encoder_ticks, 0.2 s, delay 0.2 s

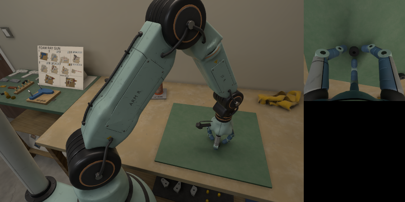R joints 44 35 111 8 30 -41, 320 -331 33, 0 -1 -100, 98 -18 0, 42, tips 0 -29 147, 25 14 147, -25 14 146. Torso joints 300. Base. Camera -204 -253 664, 73 29 -62, 30 -95 -9
2554,2442,3312,2144,2387,1579,42,0,-29,147,25,14,147,-25,14,146,300,0,0,2048

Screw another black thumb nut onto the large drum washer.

2554,2452,3313,2147,2375,1576,42,0,-29,147,24,14,147,-25,14,146,300,0,0,2048
